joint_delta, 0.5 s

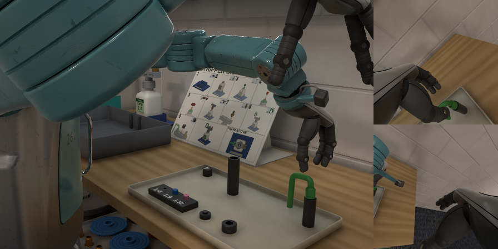R joints 119 61 -71 112 82 -95 50, 501 -281 333, 0 0 -100, 100 0 0, 96, tips 15 -12 123, 21 106 124, 4 106 125. L joints 104 -10 -94 58 59 -95 101, 608 -41 140, 0 0 -100, -83 -56 0, 41, tips 15 -19 125, 24 -74 125, 6 -75 125. Torso joints 232. Base. Camera 293 -714 381, 10 97 -23, 99 -10 1

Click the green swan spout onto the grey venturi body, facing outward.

R503499503499502496500500 L448494483487461523518495t500498500i500501500m500503499 T499 B500500500
